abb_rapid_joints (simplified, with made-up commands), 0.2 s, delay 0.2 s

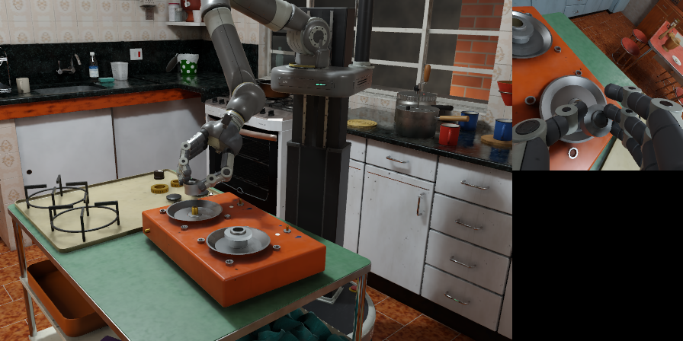R joints 36 61 41 119 37 -58 28, 721 -17 161, 79 -9 -60, 21 -89 41, 22, tips 0 -27 175, 30 18 176, 0 19 176, -30 28 179. Torso joints 942. Base. Camera 1651 640 545, -84 -44 -31, -47 88 1
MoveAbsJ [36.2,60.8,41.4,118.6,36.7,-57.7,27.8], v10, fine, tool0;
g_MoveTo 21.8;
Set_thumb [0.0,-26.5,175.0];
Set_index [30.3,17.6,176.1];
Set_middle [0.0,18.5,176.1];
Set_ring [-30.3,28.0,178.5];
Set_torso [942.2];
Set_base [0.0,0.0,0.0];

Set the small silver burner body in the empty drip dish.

MoveAbsJ [31.6,62.7,40.7,112.9,37.7,-54.8,24.9], v150, fine, tool0;
g_MoveTo 7.0;
Set_thumb [0.0,-18.3,172.2];
Set_index [30.3,18.0,176.0];
Set_middle [0.0,17.3,175.7];
Set_ring [-30.3,15.3,174.7];
